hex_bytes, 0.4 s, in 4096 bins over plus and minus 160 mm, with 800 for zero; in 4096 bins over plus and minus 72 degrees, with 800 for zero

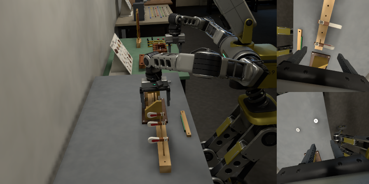R 188 520 1568, 0 100 0, 100 0 -1, 48. L 44 580 1070, 3 100 0, -100 3 1, 100. Base. Camera 1522, -3 43 90, 100 6 0

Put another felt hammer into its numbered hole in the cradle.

80080080080080080090884980DA16800800800184800800800
